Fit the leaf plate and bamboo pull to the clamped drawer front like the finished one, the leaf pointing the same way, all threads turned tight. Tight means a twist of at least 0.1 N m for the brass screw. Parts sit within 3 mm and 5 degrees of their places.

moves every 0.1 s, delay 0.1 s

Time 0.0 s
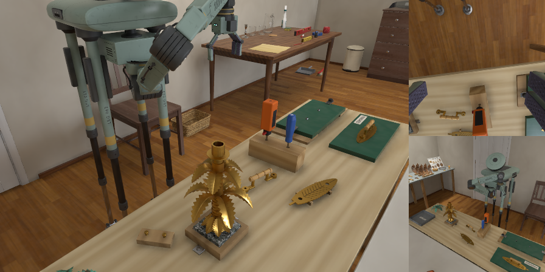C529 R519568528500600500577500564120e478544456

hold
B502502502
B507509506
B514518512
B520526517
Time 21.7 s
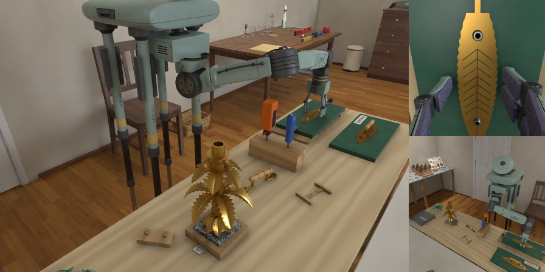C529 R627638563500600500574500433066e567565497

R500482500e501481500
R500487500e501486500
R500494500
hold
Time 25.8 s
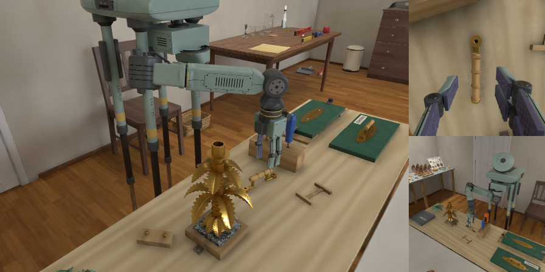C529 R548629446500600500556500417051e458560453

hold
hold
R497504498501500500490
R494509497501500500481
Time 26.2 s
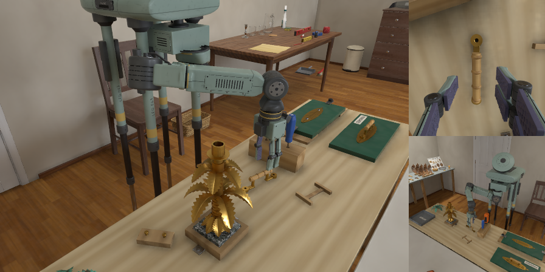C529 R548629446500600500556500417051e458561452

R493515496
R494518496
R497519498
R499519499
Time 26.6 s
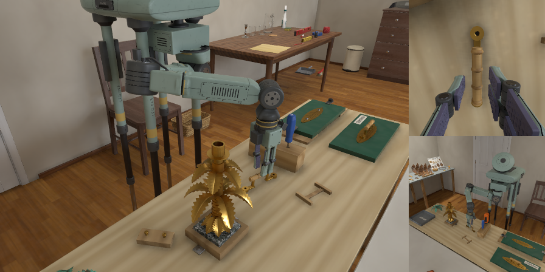C529 R545637444500600501556501417032e456564452

R500517500
R500513500500500499500
R500507501
hold
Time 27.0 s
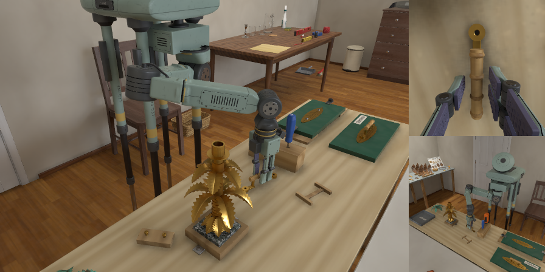C529 R545642444500600501556500417032e456567452

hold
hold
R500499500500500500475
hold
hold
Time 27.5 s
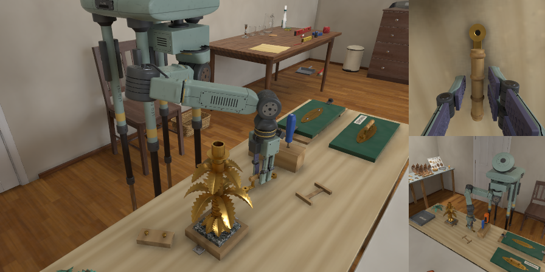C529 R545642444500600501556500417020e456567452

hold
hold
hold
hold
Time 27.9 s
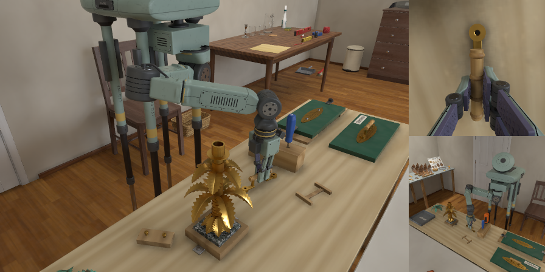C529 R545642444500600501556500417014e456567452

hold
hold
hold
R501491500
R502480500
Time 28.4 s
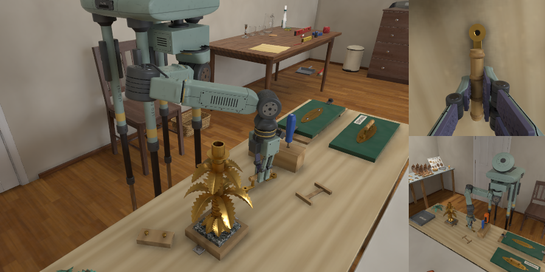C529 R546640444501600501556500417014e456566452

R507466501
R514457503500499500500
R527458507500498501500
R538464510
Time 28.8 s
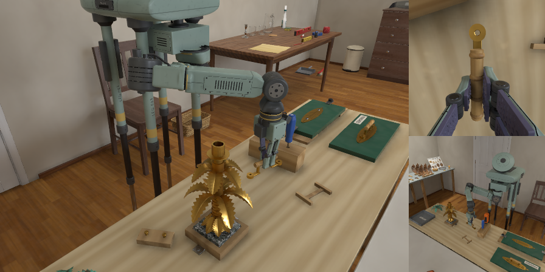C529 R552624446500600501557500418014e462559452

R546476511500498500500
R550484513500498499500
R551492516500498499500
R551496520499497500500
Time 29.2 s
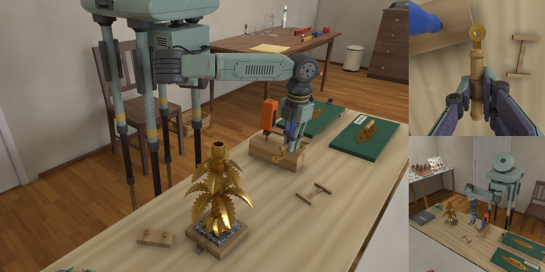C529 R573617451500600501560501420014e483555449

R547499527499497500500
R543500533500497499500
R538501539500497499500e542512501
R534502544500497499500e541514502
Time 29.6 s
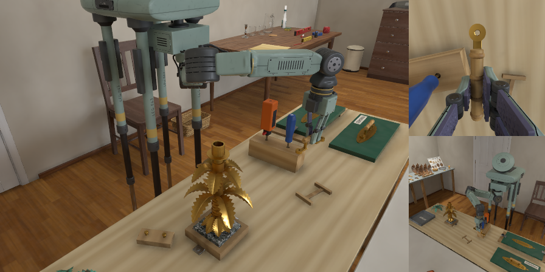C529 R594616468500600500564501423014e504556449

R529503547500498499500e538506507
R526503549500498500500
R523504549500497500500
R521504551500497500500
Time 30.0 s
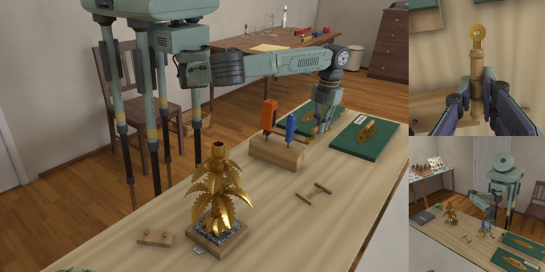C529 R604618486499600500566500425014e520558454

R518504552500498499500
R517504553501498499500
R515504552501497500500
R515505553500497500500
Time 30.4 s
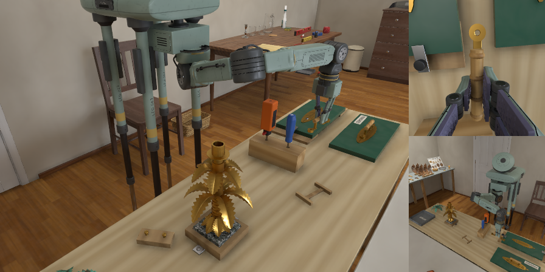C529 R613620512499600500569500428014e535557461

R514505553500498500500
R514504554500498500500
R514504553500497499500
R514505553
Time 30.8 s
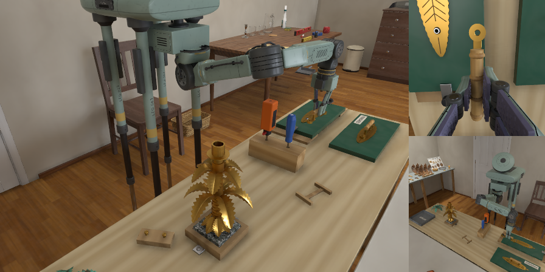C529 R619622532499600499572500430014e551558474

R513506552501498500500
R514508553501497500500
R513511549
R511513543500498499500
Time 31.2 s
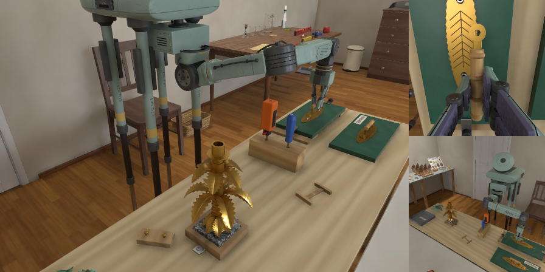C529 R625626555499600500574501433014e563561489

R507513526
R503511512
R501507503
R501505501
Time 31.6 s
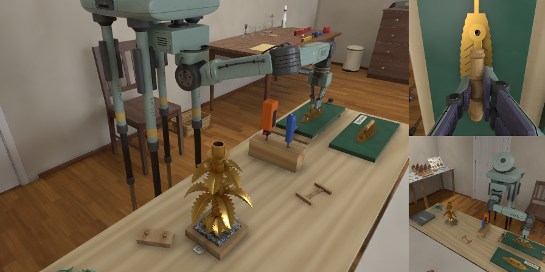C529 R626631562500600500575500433014e567563495

hold
R500501500
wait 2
R500501500
R499503500
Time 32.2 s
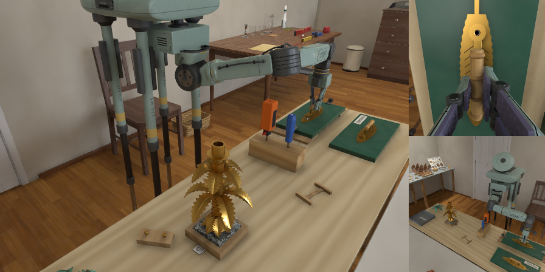C529 R627631563500600500575500433014e567564495

R499504500
R500505500
R500504500
R500504500
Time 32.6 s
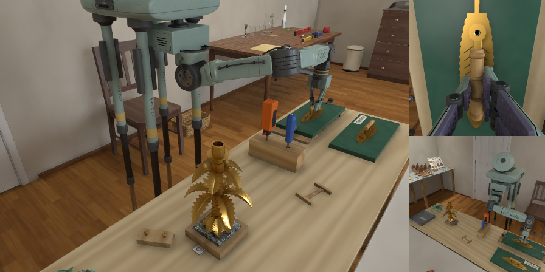C529 R627633563500600500575500433014e568565495

R500503500
hold
hold
R500501500500499500519
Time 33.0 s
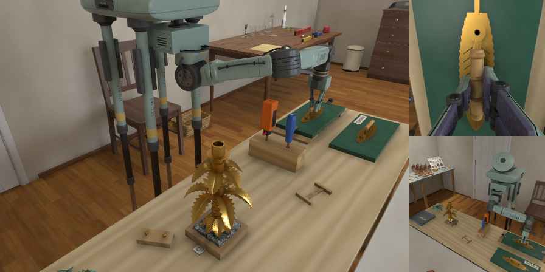C529 R627634563500600500575500433014e568565494

hold
R500501500500500500500
hold
hold
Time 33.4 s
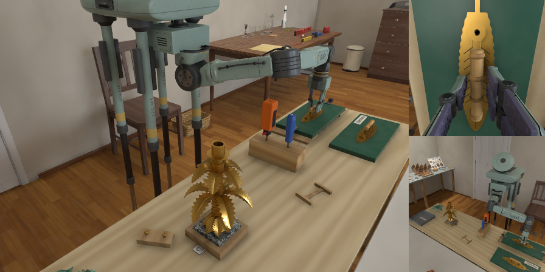C529 R626634563500600500575500434033e568565494

hold
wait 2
R500491500
R499480500
R498465499
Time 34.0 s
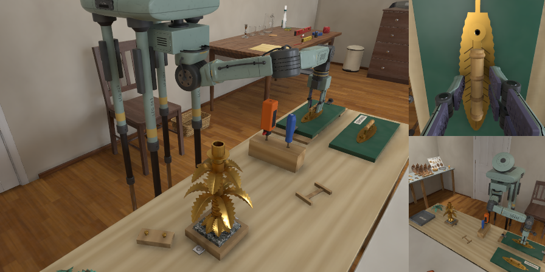C529 R626632563500600500575500434033e567563494

R495456496
R487452492
R478455487500499500500e485485483
R469462480e481493473
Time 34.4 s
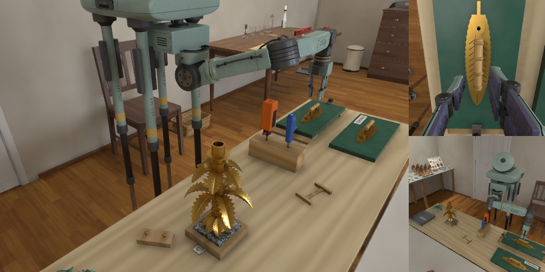C529 R622613560500600500575500434033e562554491

R462471475500499501500e476493468
R458481472500498501500
R455488471
R453494470500498501500
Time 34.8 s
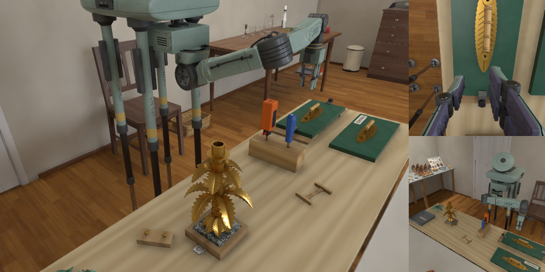C529 R606601550501600500577500436033e549551476

R453498471
R454501471499499501500
R453503470499498501500
R453503470500498501500
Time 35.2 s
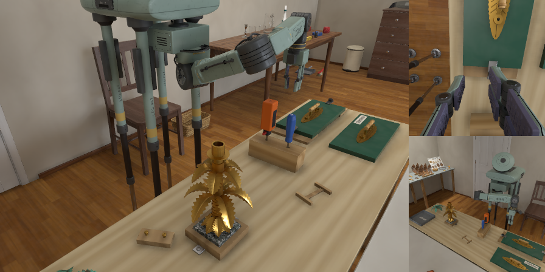C529 R585600537501600500578499437033e532551462

R453503470500498502500
R454504470e449509475
R455504469500499501500e445510479
R455503468500498501500
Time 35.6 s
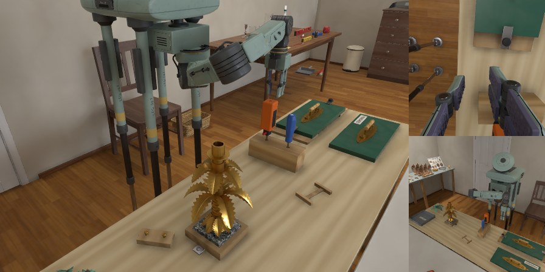C529 R565602524501600500580499439033e509556451

R456503467e440519484
R457503465500498501500e429509493
R457503464500498501500e420503501
R458503463500498501500e418503510
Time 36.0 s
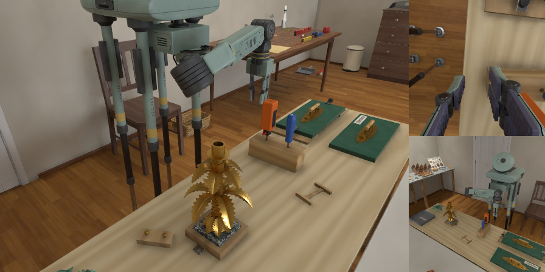C529 R546603509501600500581499442033e478561447

R460504463e421507517
R461503462500498501500e422503527
R461503460500498501497e422497538
R462502459e431497543
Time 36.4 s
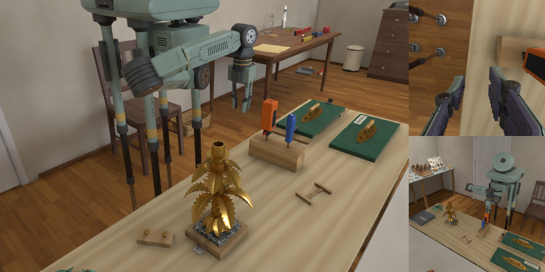C529 R528604493501600500583500444033e444562459

R464503457499499501500e442499543
R465503456499498501500e452495544
R466503455500498500500e462498540
R467502455500498500500e471498535
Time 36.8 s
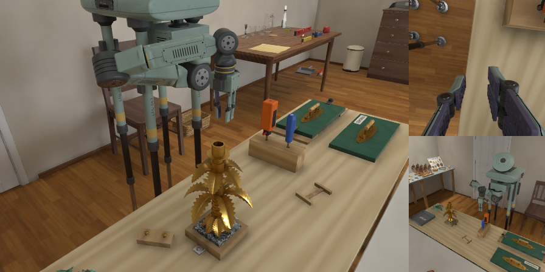C529 R513605475500600500584500446030e422562477

R468503454499498500500e481499527
R470503453e486502519
R472502452499498501500e491494515
R473502451499498501500e496494509
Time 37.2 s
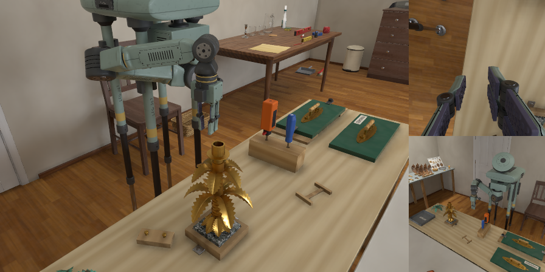C529 R499606455501600501585500448030e415562487

R473503450499498500497e498502502
R475503451e501507495
R475503449499499501500
R475503450499498501500
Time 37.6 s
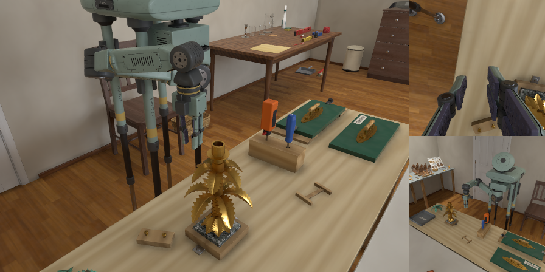C529 R487607435501600501587500450027e416563486

R475504449e507501489
R475505449499498500500e509498488
R475507449
R477511451498499501500
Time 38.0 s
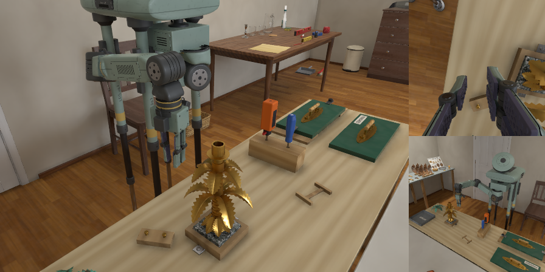C529 R475609413501600501588500453027e419564480

R477516452498498501500
R478523456
R480531460499499500497
R486538469
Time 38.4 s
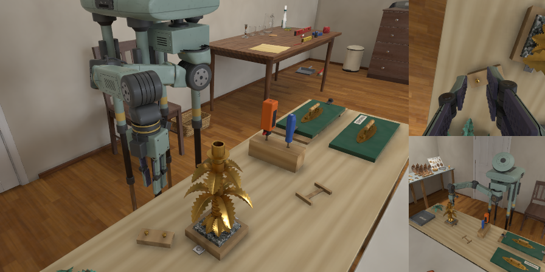C529 R465617394501600501589500454027e425570472

R491541478499499501500
R496535488
R500525496
R501512499
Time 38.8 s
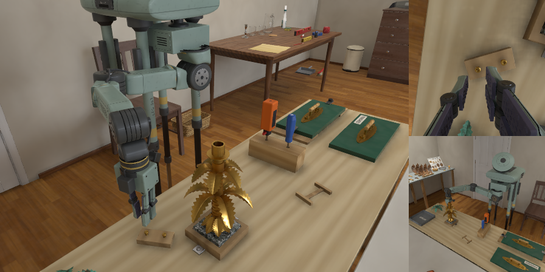C529 R461632386500600501590500455024e426577469

hold
hold
hold
R501505501
R501510502
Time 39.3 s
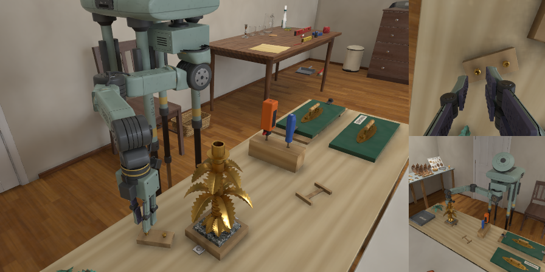C529 R461634386500600500590500455024e426578469

R501515502
R500517502
R500515501
R500511500
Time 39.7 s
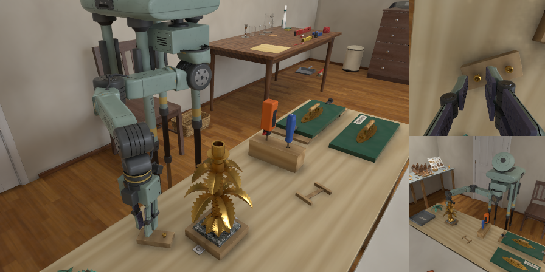C529 R462640387500600500589500455024e425581469

R501505500
hold
R500500500
hold
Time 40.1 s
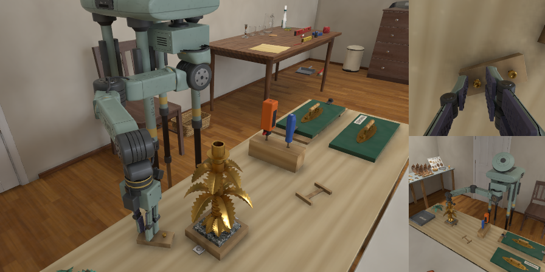C529 R462642387500600500590500455024e425582469

hold
R499500500
R498500499500500500483
hold
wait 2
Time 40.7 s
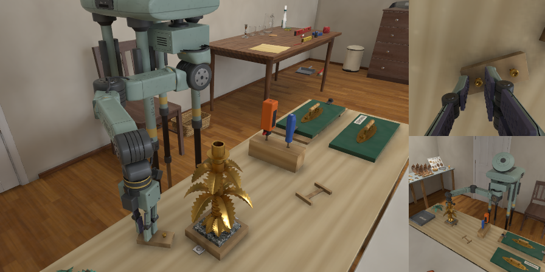C529 R461642387500600500590500455014e425582469

hold
hold
hold
hold
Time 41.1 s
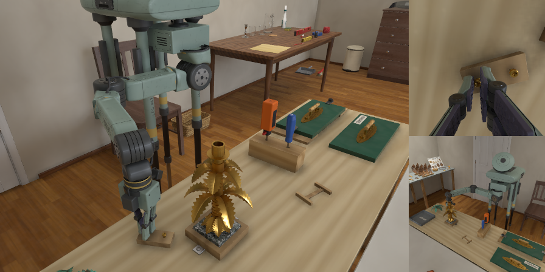C529 R461642387500600500590500455008e425582469

R500491500
R501480502
R505467507
R510460515
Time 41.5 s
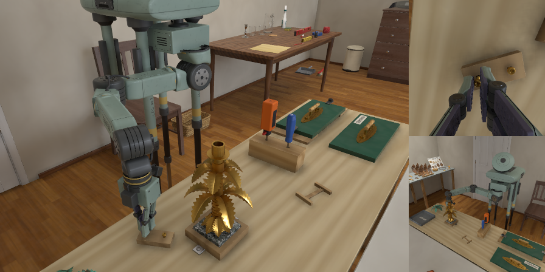C529 R462637387500600500589500455008e425578470

R516459524
R521463531500499500500
R524468535
R525472538501499500500
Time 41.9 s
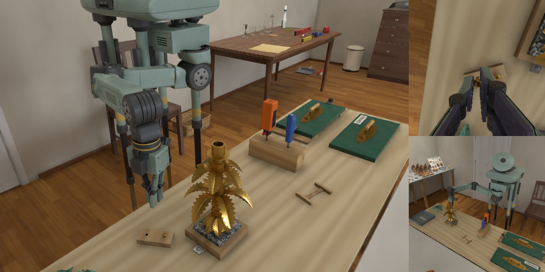C529 R469619398499600499590500456008e422569476

R528474540501498499500
R528477541501498499500
R529479542
R529481542501499500500
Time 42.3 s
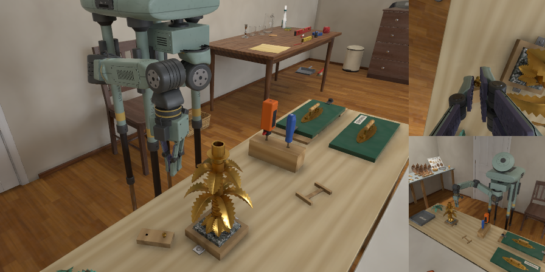C529 R481608416500600499591500458008e419563481

R530482543501498500500
R529483543
R529483543501499499500
R531483544501498499500
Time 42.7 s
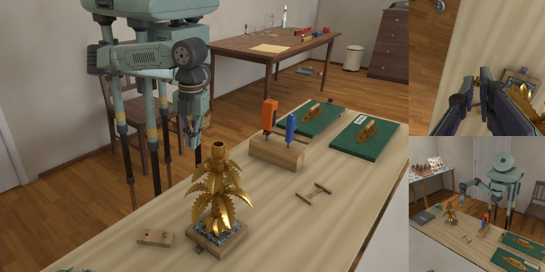C529 R494601434499600499592500460008e420557483

R531484543
R532486542e512482497
R533487542501499499500e515490489
R533487542501498499500e518497481
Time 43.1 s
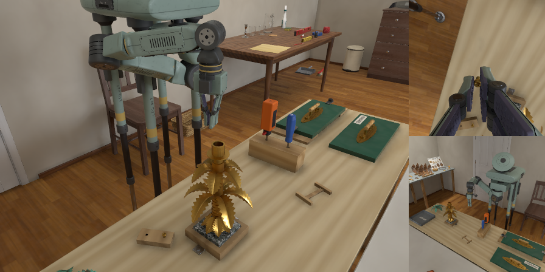C529 R508594453499600498592500462008e425550481

R534488543e523493480
R535490542502498500500e528494476
R536491541e535500469
R537492541501498499500e541499468
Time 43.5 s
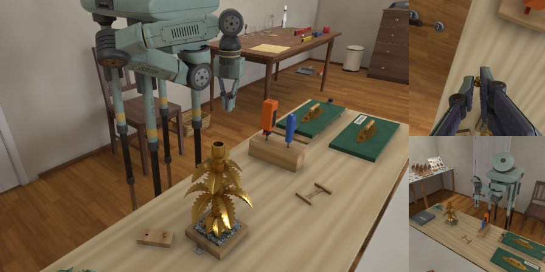C529 R523589471499600499593500465008e437548470

R536493540e546498470
R537493540501499499500e548489478
R539494540501498500500e554486482
R539496540e559490483
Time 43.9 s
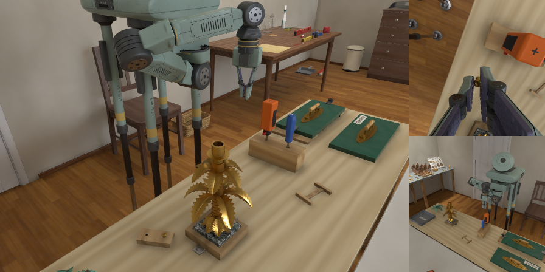C529 R538586488500600499594500466008e458543460

R539497539501498499500e565499482
R540498539e571505484
R541499539501499499500e573505491
R540500537501499499500e569503500
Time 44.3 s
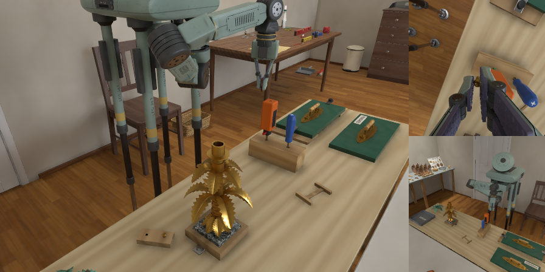C529 R555585505499600499595500469008e488543454

R542500538500498499500e571506504
R542502537500498499500e564502511
R543503537e561503516
R542503536501499499500e558506519
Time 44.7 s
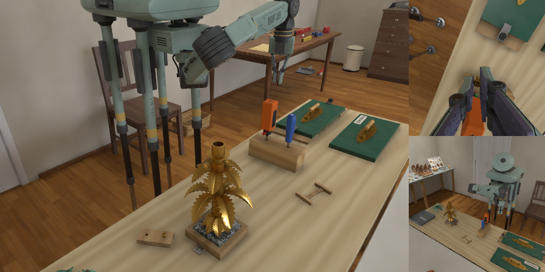C529 R574585521499600499596500471008e517544459

R541504535501498499500e551503523
R542505535500498499500
R543504536
R543504535501499499500e547512531
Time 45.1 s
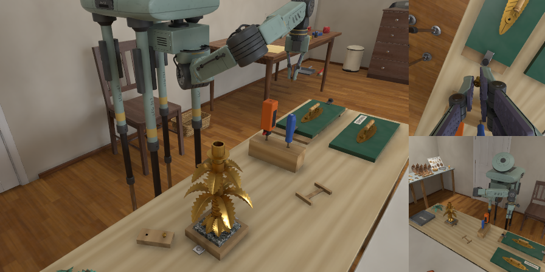C529 R591587537499600499596501473008e538544471

R543506534501498499500e546518532
R543509535e540512536
R542511535500499499500
R541515534500498499500
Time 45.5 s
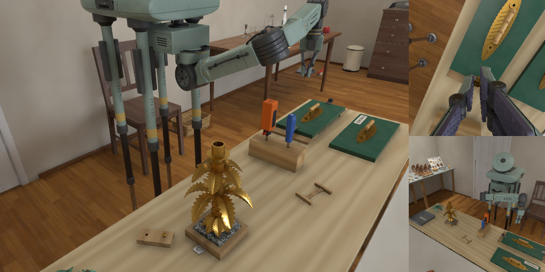C529 R610590552499600500597501475008e557549486

R540520532
R538525530500499498500
R534532527500499498500
R531538524
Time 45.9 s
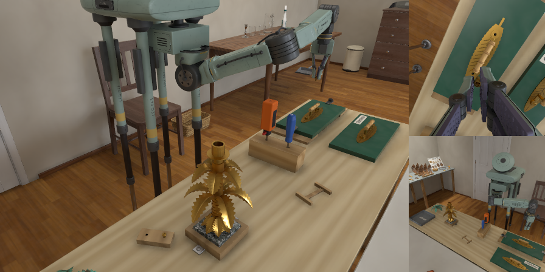C529 R626599566499600499597501477008e568555503

R525544519501499499500
R519548514
R512549507
R508547503
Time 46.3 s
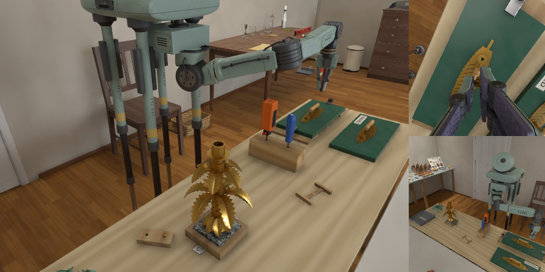C529 R635618574499600500598501478008e574566510

R504535500
R501520500
R500509499
R500505499
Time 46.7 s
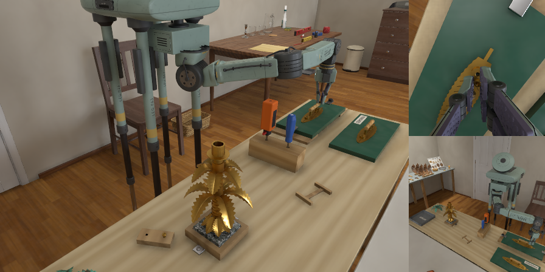C529 R637631575500600500598500478008e575571509

R500503499
R500502500
hold
hold
